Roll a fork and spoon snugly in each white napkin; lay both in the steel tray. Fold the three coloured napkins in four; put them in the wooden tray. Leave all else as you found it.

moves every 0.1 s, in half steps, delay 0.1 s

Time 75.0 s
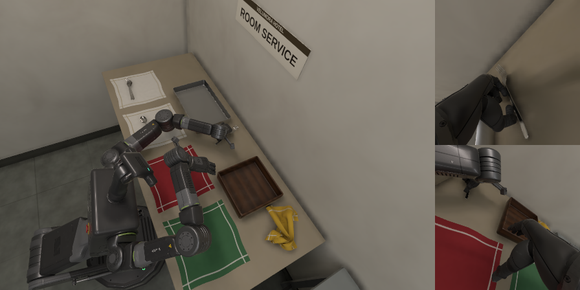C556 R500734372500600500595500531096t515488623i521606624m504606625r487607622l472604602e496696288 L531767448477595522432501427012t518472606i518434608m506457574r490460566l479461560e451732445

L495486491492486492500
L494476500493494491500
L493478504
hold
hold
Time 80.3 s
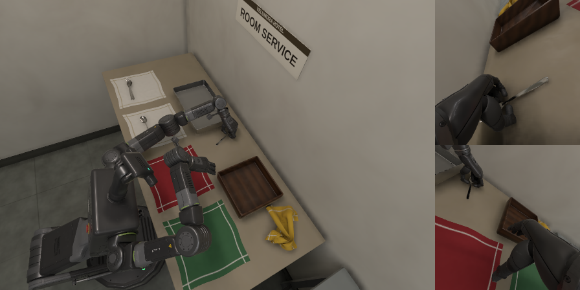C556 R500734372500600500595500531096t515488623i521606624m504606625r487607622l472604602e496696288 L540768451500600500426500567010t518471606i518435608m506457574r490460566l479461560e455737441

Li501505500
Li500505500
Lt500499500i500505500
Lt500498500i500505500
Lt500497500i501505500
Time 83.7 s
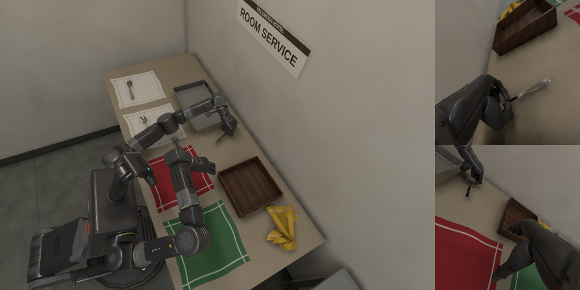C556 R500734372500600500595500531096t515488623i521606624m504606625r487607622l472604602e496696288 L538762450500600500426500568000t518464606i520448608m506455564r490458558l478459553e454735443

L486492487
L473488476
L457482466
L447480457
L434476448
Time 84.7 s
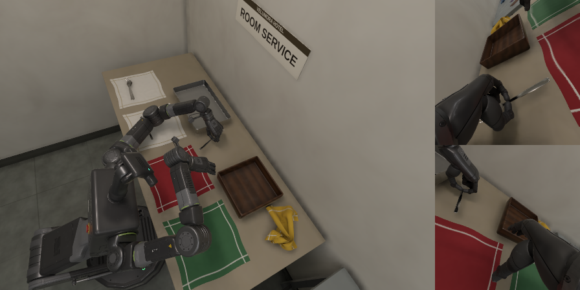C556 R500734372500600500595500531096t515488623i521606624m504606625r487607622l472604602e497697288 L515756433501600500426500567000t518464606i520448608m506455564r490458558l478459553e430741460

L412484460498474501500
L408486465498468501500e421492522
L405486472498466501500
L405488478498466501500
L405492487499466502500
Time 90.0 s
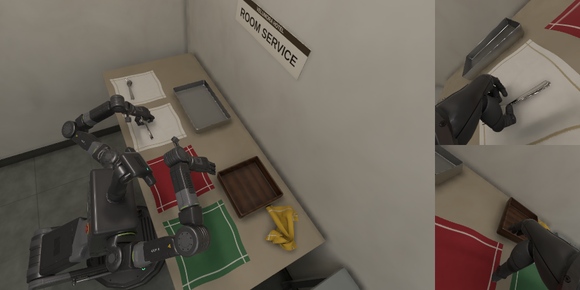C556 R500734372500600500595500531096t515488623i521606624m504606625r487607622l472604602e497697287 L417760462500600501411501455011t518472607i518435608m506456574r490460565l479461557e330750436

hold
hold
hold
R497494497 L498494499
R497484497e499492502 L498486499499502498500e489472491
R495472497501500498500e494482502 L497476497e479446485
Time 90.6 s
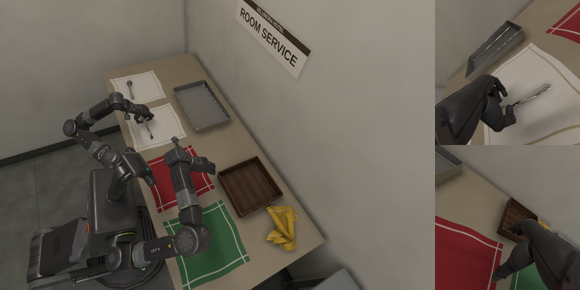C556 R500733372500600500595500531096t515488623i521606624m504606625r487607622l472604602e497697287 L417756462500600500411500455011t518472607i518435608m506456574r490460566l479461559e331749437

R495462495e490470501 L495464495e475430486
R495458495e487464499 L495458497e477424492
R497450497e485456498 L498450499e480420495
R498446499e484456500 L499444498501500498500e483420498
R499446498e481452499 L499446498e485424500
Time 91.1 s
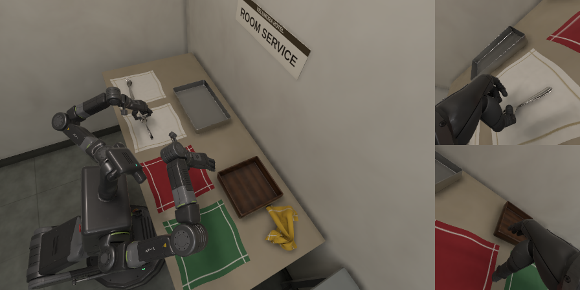C556 R499723371501600500595499531096t515488623i521606624m504606625r487607622l472604602e494688287 L417747461501600500410501455011t518472607i518435608m506456574r490460566l479461559e325731435

R499452498e482454497 L499452498e486430504
R499456498e482454497 L499454498e489432505
R499456498e483454498 L499454498e491434505
R499458496e483456498 L499456498e491438505
R499458496e485458498 L499458496e491440505
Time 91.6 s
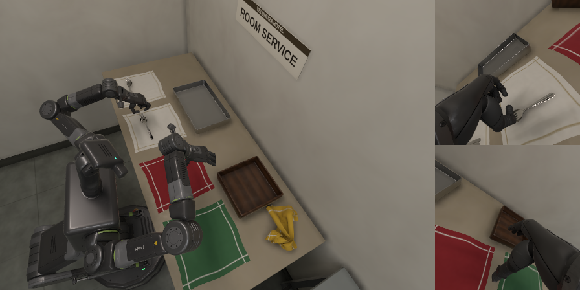C556 R499710371501600500595499531096t515488623i521606624m504606625r487607622l472604602e489676286 L417734461502600500410502455011t518472607i518435608m506456574r490460566l479461559e322712436

R501456498e483454498 L501456496e493438506
R501454498e483452498 L499452498e493438506
R499454498e484454500 L499452498e495438505
R499456498e485456500 L501456498e495442505
R502458499e485456500 L501456498e495442505
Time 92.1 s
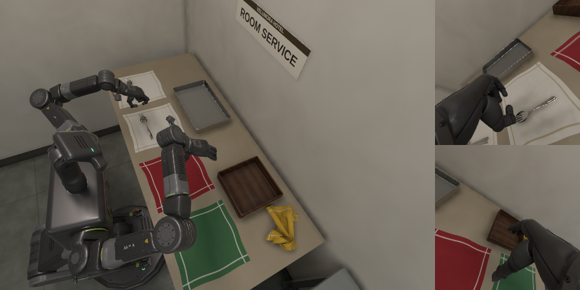C556 R499699371501600500595499531096t515488623i521606624m504606625r487607622l472604602e485664285 L416722461502600500411502455011t518472607i518435608m506456574r490460566l479461559e320696437

R502454499e486454502 L501452498501498502500e498440507
R501454498e486456502 L502452499e498440507
R501456498e488456501 L502454499500500500500e497444505
R503458497e488456501 L501454498e495444504
R502456499e488454501 L501454498e497440503
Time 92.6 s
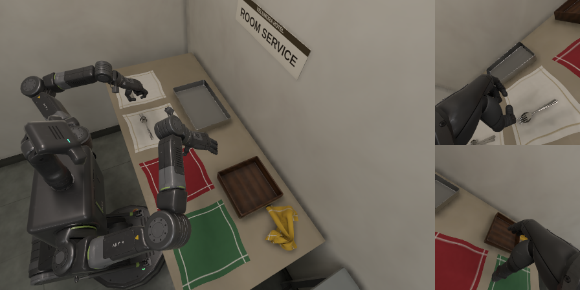C556 R499687371501600500595499531096t515488623i521606624m504606625r487607622l472604602e481652285 L417711461501600500411501455011t518472607i518435608m506456574r490460566l479461559e319681439

R501456498e488456503 L501454498e499440502
R503456497e490458503 L501456498501500502500e499442502
R503458497e490460503 L502456499e499444502
R502462499501500502500e491462505 L502458499e498446501
R502470499e495466504 L501466498e498448499
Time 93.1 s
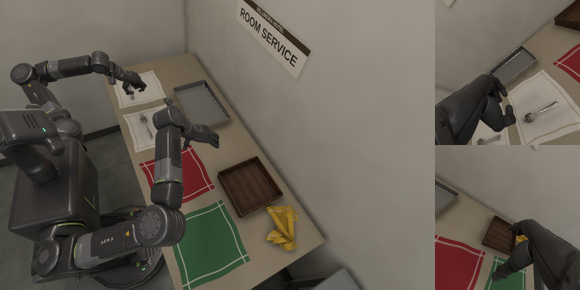C556 R499676371501600500595499531096t515488623i521606624m504606625r487607622l472604602e478641285 L417699461501600500411501455011t518472607i518435608m506456574r490460566l479461559e319665440

R503476497e497470503 L501474498e496448499
R503484497e499480502 L503484497e497460497
Le499478496
hold
R501496498500500500500 L500494500500500500500
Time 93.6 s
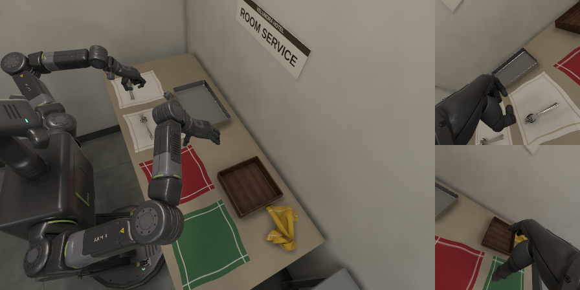C556 R500671372500600500595500531096t515488623i521606624m504606625r487607622l472604602e478635284 L417694461500600500411500455011t518472607i518435608m506456574r490460566l479461559e318654439

hold
R499496498
hold
B499504501
B496511502
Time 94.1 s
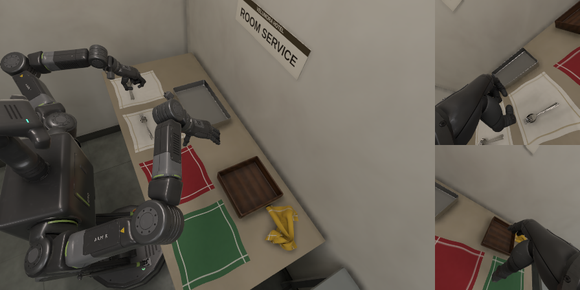C556 R500671372500600500595500531096t515488623i521606624m504606625r487607622l472604602e478635285 L417694462500600500411500455011t518472607i518435608m506456574r490460566l479461559e318654439

B494518503
B491525505
B489532506
B487538507
B485543508
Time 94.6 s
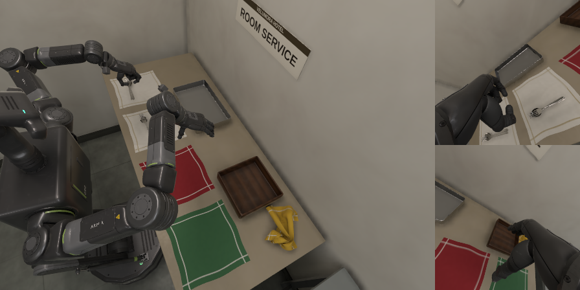C556 R493671382500600500594500533096t515488623i521606624m504606625r487607622l472604602e471635295 L409694471500600500411500454011t518472607i518435608m506456574r490460566l479461559e310654447

B483548510
L499498498 B482552510
B481555510
B480558511
B479559512
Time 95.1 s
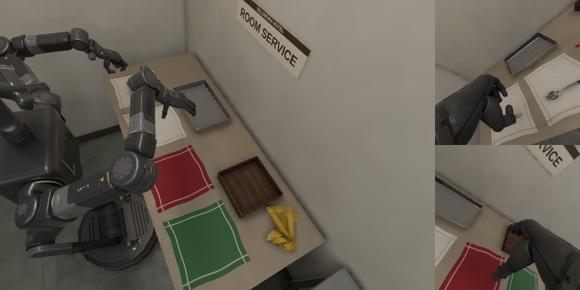C556 R473671408500600500593500536096t515488623i521606624m504606625r487607622l472604602e455635320 L386694494500600500413500451011t518472607i518435608m506456574r490460566l479461559e289654466

B480559512
B479560511
B480557511
B480556511
B482553510
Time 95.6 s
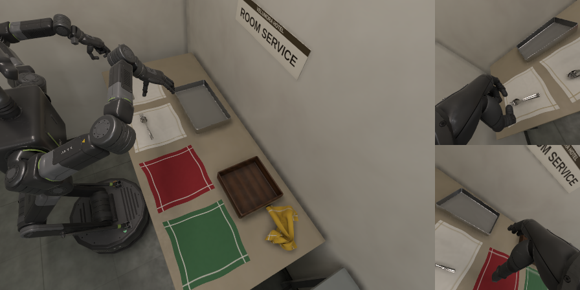C556 R448671438500600500592500540096t515488623i521606624m504606625r487607622l472604602e435635349 L358694520500600500415500447011t518472607i518435608m506456574r490460566l479461559e262654489

B483550509
B485544509
B486540508
B488534506
B490528505
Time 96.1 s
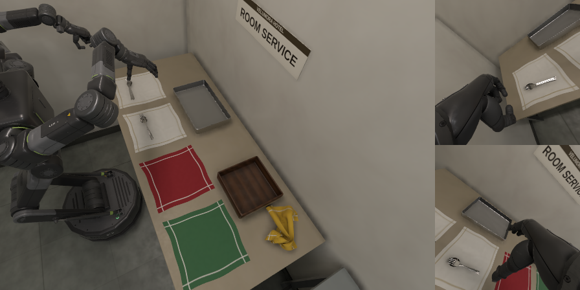C556 R428671462500600500590500543096t515488623i521606624m504606625r487607622l472604602e417635372 L334694541500600500417500444011t518472607i518435608m506456574r490460566l479461559e239654506

B493521504
B496513503
B498507501
hold
hold
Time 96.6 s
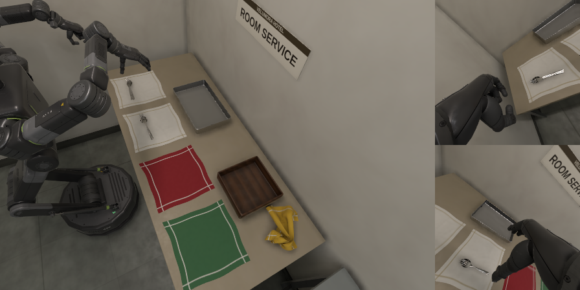C556 R419671471500600500590500544096t515488623i521606624m504606625r487607622l472604602e410635381 L325694548500600500418500443011t518472607i518435608m506456574r490460566l479461559e231654512

hold
hold
hold
hold
hold
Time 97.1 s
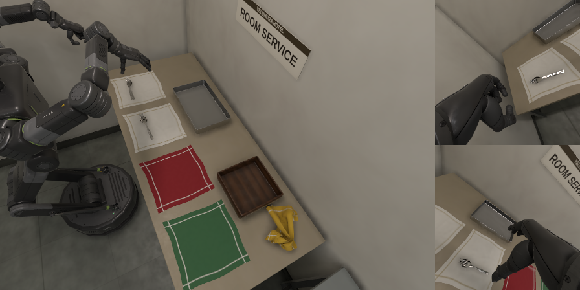C556 R420671471500600500590500544096t515488623i521606624m504606625r487607622l472604602e410635381 L326694548500600500418500443011t518472607i518435608m506456574r490460566l479461559e231654512

hold
hold
R500500500
R497502503503498503500
R492504510506498507500
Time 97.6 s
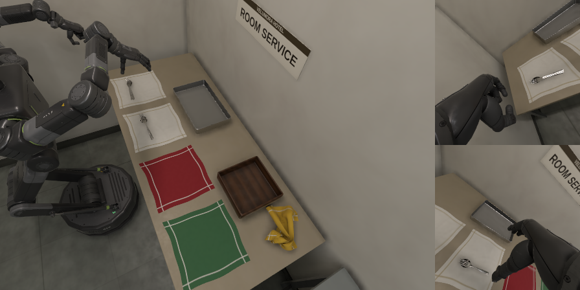C556 R420671471500600500590500544096t515488623i521606624m504606625r487607622l472604602e410635381 L326694548500600500418500443011t518472607i518435608m506456574r490460566l479461559e231654512

R488508516511496511500
R481512522515494517500e506512500
R476514527520494521500e508514498
R470510533523494525500e508516498
R463508539527494530500e512526497
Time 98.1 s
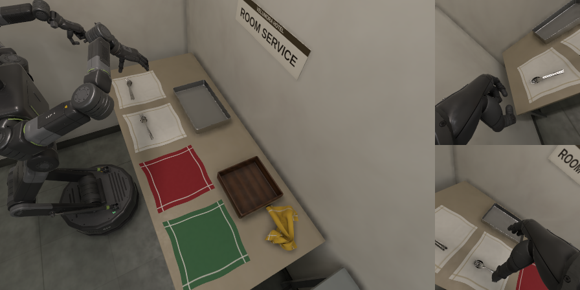C556 R415674476488599511587505548096t515488623i521606624m504606625r487607622l472604602e412638381 L326694548500600500418500443011t518472607i518435608m506456574r490460566l479461559e231654512

R458504543532492535500e514532498
R454500544536494540500e515536496
R452490544537496546500e515538494
R452478544541496553500e515540494
R455466541544498556500e515544494
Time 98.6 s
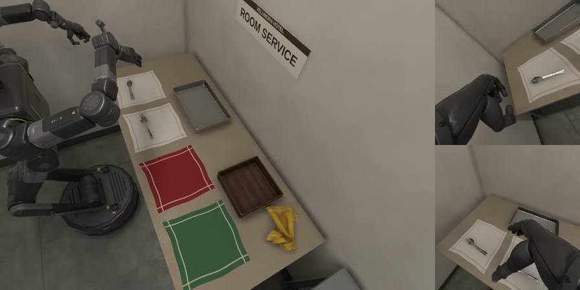C556 R402674489456582536581518556096t515488623i521606624m504606625r487607622l472604602e415646380 L326694548500600500418500443011t518472607i518435608m506456574r490460566l479461559e231654512

R460454536548500561500e515546488
R471442529549504565500e516552489
R485430521551506571500e514556490
R501422512550508576500e511556489
R521418502551510579500e509560489
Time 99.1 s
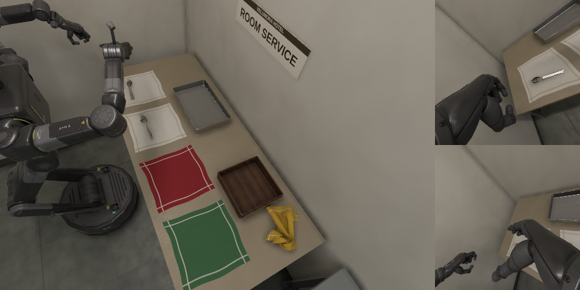C556 R392658500425525561566534567096t515488623i521606624m504606625r487607622l472604602e419659377 L326694548500600500418500443011t518472607i518435608m506456574r490460566l479461559e231654512

R543414490552514583500e508560483
R560420475549514588500e505562482
R569426458549510603500
R575442442548502622500
R575464427546490639500
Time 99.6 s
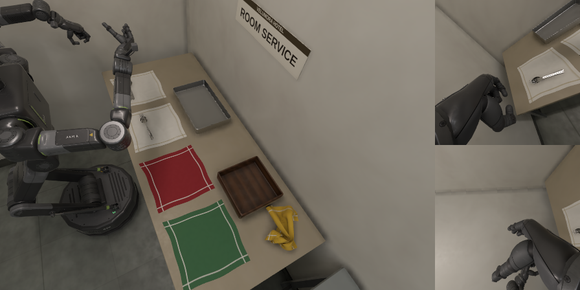C556 R404634496448440561541545579096t515488623i521606624m504606625r487607622l472604602e421675372 L326694548500600500418500443011t518472607i518435608m506456574r490460566l479461559e231654512

R577492417546478651500e487598483
R577524417546472653500e481598482
R578558421546472651500e476594480
R577590425547476647500e471588479
R574622430545482643500e466584476
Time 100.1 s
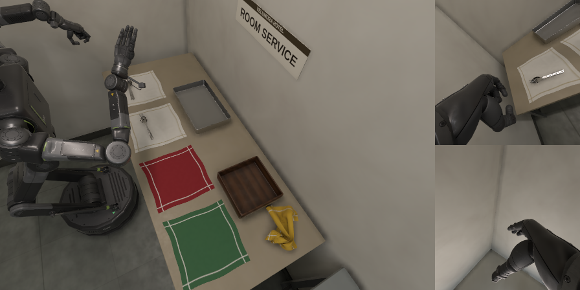C556 R428635475552419528474517595096t515488623i521606624m504606625r487607622l472604602e418698367 L326694548500600500418500443011t518472607i518435608m506456574r490460566l479461559e231654512

R563646435542490640500e462580475
R543660438540500632500e460572476
R523670440537508627500e460566476
R502670439533514620500e460560474
R484664440528520609500e460554474
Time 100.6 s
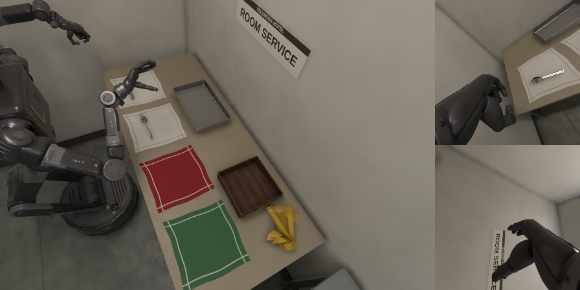C556 R444677457597515518492450586096t515488623i521606624m504606625r487607622l472604602e408717359 L325694548500600500418500443011t518472607i518435608m506456574r490460566l479461559e231654512

R469656440524526601500e460548476
R459644441517530591500e461542478
R453626442510530582500e464536481
R447614442506532573500e466532480
R445598444503532563500e470526481
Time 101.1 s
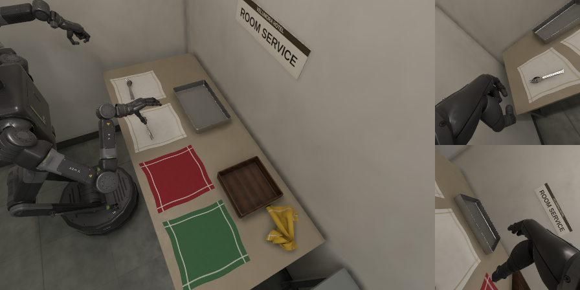C556 R434719442554584510556455569096t515488623i521606624m504606625r487607622l472604602e397729352 L325694548500600500418500443011t518472607i518435608m506456574r490460566l479461559e231654512

R449580450500528554500e473522485
R452566455498526546500e476518488
R458554460495522536500e481514491
R466540468495518528500e485510492
R474530474496514522500e488508495
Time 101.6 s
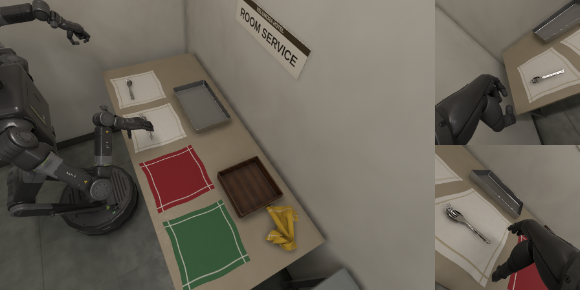C556 R418740429512599503586488550096t515488623i521606624m504606625r487607622l472604602e390735347 L325694548500600500418500443011t518472607i518435608m506456574r490460566l479461559e231654512

R483518484498510515500e491504498
R491510490498506509500
hold
hold
hold
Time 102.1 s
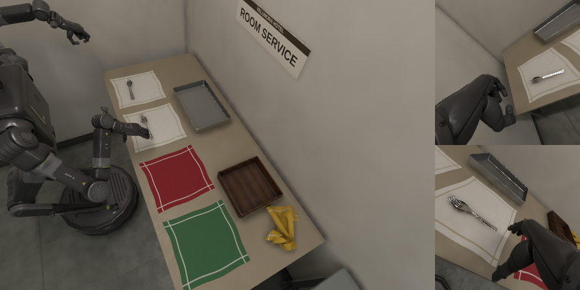C556 R413745425500600500590500543096t515488623i521606624m504606625r487607622l472604602e388737346 L325694548500600500418500443011t518472607i518435608m506456574r490460566l479461559e231654512

hold
hold
R504500499
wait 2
R503498497
Lt500501502i499498503m500500502
Lt500509510i498488512m499500513r500501506l500500502
R502500499 Lt501524517i499474517m498484537r499495532l502503518
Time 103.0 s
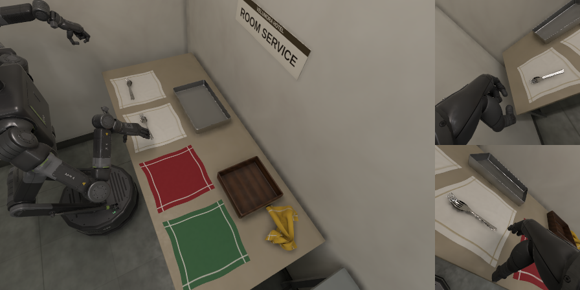C556 R414745425500600500590500544096t515488623i521606624m504606625r487607622l472604602e388736345 L325694548500600500418500443012t518472608i517433610m506457575r490460566l479461559e231654512

Lt498535514i502466512m497452547r497471552l498486542
Lt498530506i504476504m498441535r493440547l494451545
Li505490499m500453513r496444524l492438525
Lt499507499i503496499
Lm500493499r503485498l499478493
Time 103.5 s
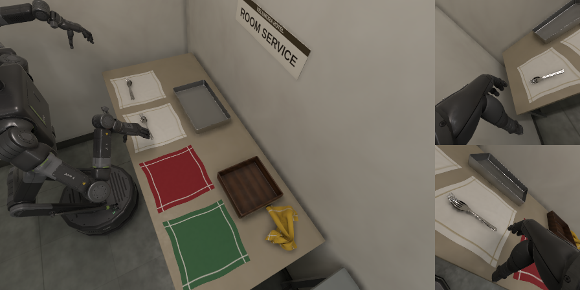C556 R414745425500600500590500544096t515488623i521606624m504606625r487607622l472604602e388736345 L325694548500600500418500443096t516510624i520398625m504398626r485405623l473410609e231654512

Lr502491498l500490495
Li500499500m500499500
L506502498501500502500
L512508497501502504500
L519516495502506506500
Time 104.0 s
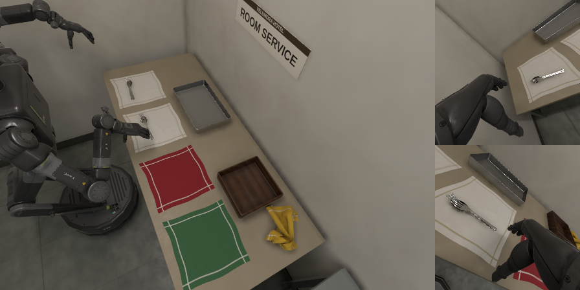C556 R413745425500600500590500544096t515488623i521606624m504606625r487607622l472604602e388736345 L326694548500600501418500443096t515512623i521395625m504394625r487394621l472395602e231654513

L528524495503508510500
L535530492503510512500
L542538488504512514500e541524545
L548542485504512514500
L553548481504514514500
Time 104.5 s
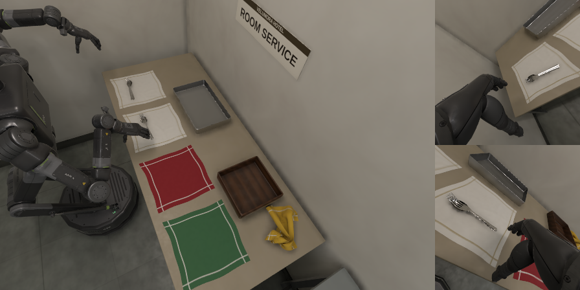C556 R414745425500600500590500544096t515488623i521606624m504606625r487607622l472604602e388736345 L333702546490599503413493451096t515512623i521396625m504394625r487394621l472395602e238657521

L558552476506514513500
L562556470508514512500
L567560463507516511500
L571562456507516509500
L571562447508514506500
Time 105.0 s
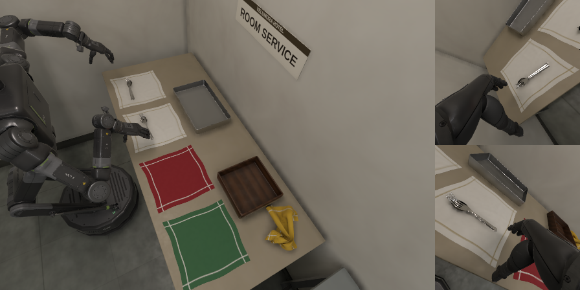C556 R414745425500600500590500544096t515488623i521606624m504606625r487607622l472604602e388736345 L349717539480597510409486462096t515512623i521396625m504394625r487394621l472395602e256669534

L572560439507512502500e585584522
L570558431506510498500e586588512
L567554426503508497500e583592500
L564548422503506495500e580594488
L560544415500504492500e577596477
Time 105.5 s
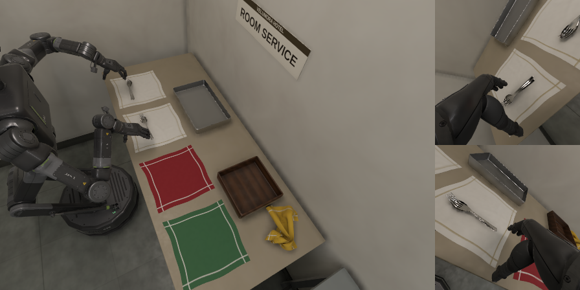C556 R414745425500600500590500544096t515488623i521606624m504606625r487607622l472604602e388737346 L367733523481597517406487470096t515512623i521396625m504394625r487394621l472395602e279690538

L553538415497500490500e570592466
L549532414495498489500e563590458
L541526416494496487500e557584449
L535520418492494488500e551582444
L529512424493492489500e544572442
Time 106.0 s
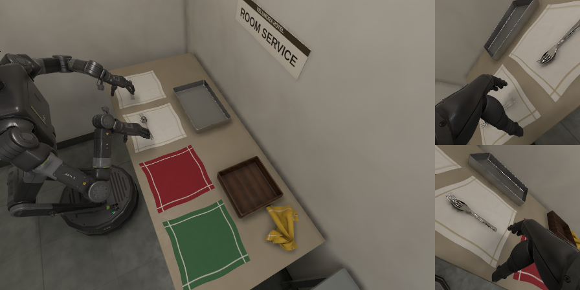C556 R414745425500600500590500544096t515488623i521606624m504606625r487607622l472604602e388736346 L380742501490599513405495469096t515512623i521396625m504394625r487394621l472395602e297715529

L524510429491490490500e540564441
L520506436491488490500e532556442
L514504446492490492500e525546448
L510502454492490494500e520538451
L506500463493492496500e516530458
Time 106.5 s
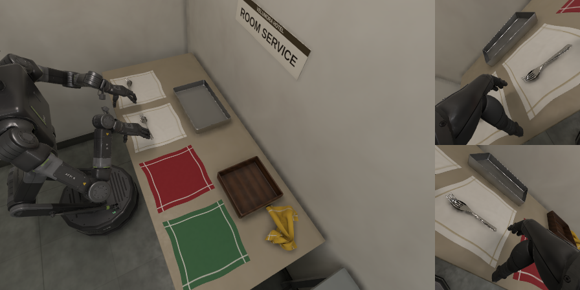C556 R414745425500600500590500544096t515488623i521606624m504606625r487607622l472604602e388736346 L386745484498600504408500461096t515512623i521396625m504394625r487394621l472395602e307731514

L505498472493494496500e512522468
L503498482495496497500e509514479
L501500489
L501500496500498500500
hold
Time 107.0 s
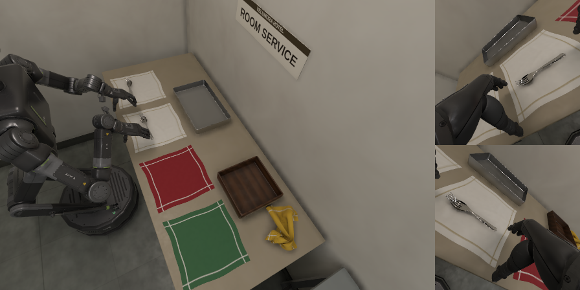C556 R414745424500600500590500544096t515488623i521606624m504606625r487607622l472604602e388737346 L387745478500600500410500457096t515512623i521396625m504394625r487394621l472395602e309736506

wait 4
L499500502
hold
hold
hold
L500498500
hold
Rt500501501i500499501m500498500r500498500l500499501 Lt500494501i500502500m500502500r500503500l500501501
R500500500t500507501i500493501m500493500r500493500l500495503 L500500500t500487501i500507500m500508500r500508500l500505503
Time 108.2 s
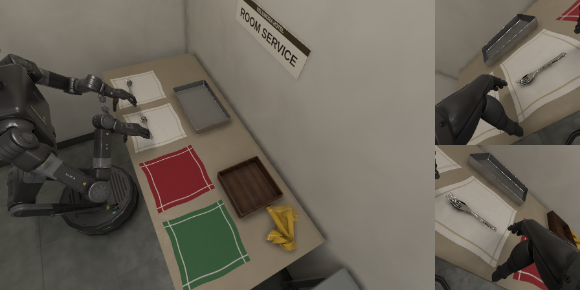C556 R414745425500600500590500544096t515488623i521606624m504606625r487607622l472604602e388737346 L387745478500600500410500456096t515512623i521396625m504394625r487394621l472395602e309736506

R500504500t500512501i500488501m500488500r500488500l500492504 L500504500t500484501i500511500m500512500r500513500l500509505
R500508500t500515501i500486501m500488500r500488500l500492504 L500508500t500486500i500509499m500512500r500513500
R498510501t500513500i500488500m500488500r500488500l501492504 L500510500t499487500i500510500m500512500r500513500l500509504
R498514501t500512500i500489500m500488500r500488500l501493503 L500512500t499486500i500512500m500512500r500513500l500510503
R500516500t500513500i500490500m500488500r500488500l501490502 L499516498t500486500i500513500m500512500r500513500l500511502
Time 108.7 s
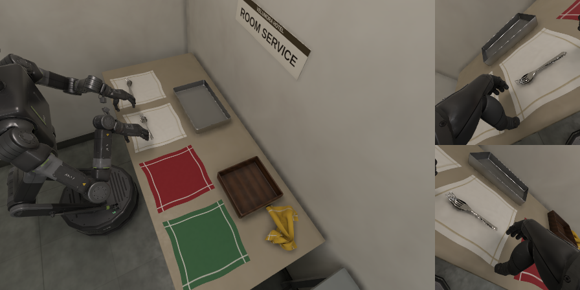C556 R414747425500600500590500544072t515504624i521589626m504592625r488592622l472595607e388737345 L388747478500600500410500456068t515492624i521409625m504409625r487410621l472405607e308736506

R499516498t500513500i500489500m500488500r500488500l500488501 L499516498t500489500i500512500m500512500r500512500l500511501
R498516501t500511500i500488500m500488500r500488500l500489500 L500516500t500498500i500511500m500512500r500506500l500512500
R498516501t500501500i500498500m500499500r500494500l499493500 L501516502t500499500i500505500m500505500r500505500l500510500
R500516500t501510498i500494499m500497499r500495500l500493500 L500516500t500499500i500504500m500505500r500504500l500504500
R500516500t500501500i500497500m500496500l500498500 L500516500l500502500
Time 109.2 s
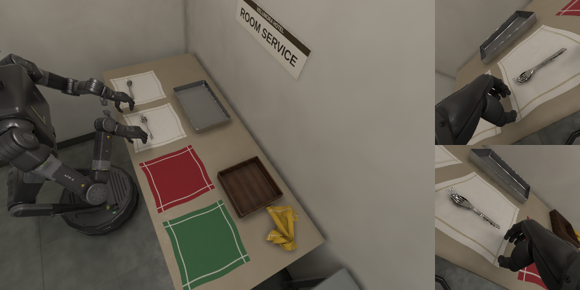C556 R414751425500600500590500544040t515520624i521574626m504575625r488574622l473578609e385738343 L388751478500600500410500456038t515480624i521427625m504426625r487425621l472424609e306737506

R500516500t500502500m500495500l500497500 L500516500t500497500i500503500m500502500
R499516498t500501500i500498500m500499500 L500516500t500501500i500501500m500501500
R499516498t501514497i500492498m500498499 L500516500t500497500i500502500m500501500
R500516500t499500500i500501500m500499500 L500516500t500499500i500499500
R498516501i500502500 L500516500t500499500
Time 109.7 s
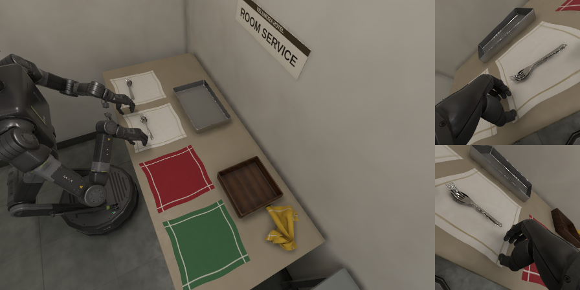C556 R414756425500600500590500544029t516526623i521569625m504572625r488571622l472574609e384739341 L388756478500600500410500456033t515478624i521430625m504429625r487429621l472426609e303738505

R498516501 L500516500
R500516500t500497501 L500516500m500499500
R500516500500498500500 L500516500
R500516500 L500516500
R500514500 L500514500
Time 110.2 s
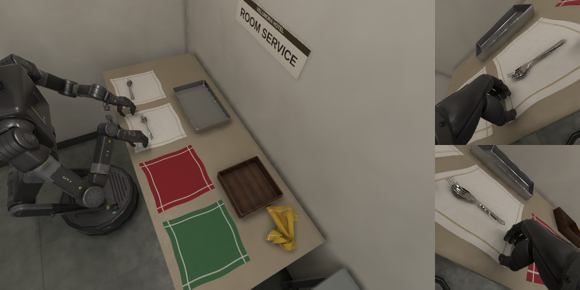C556 R414761425500600500590500544033t515523624i521570625m504571625r488571622l472574609e382740340 L388760478500600500410500456033t515477624i521429625m504429625r487429621l472426609e301739505

R500512500 L500512500
R500510500 L500510500
R500506500 L500506500
R500502500 L500502500499502498500
hold
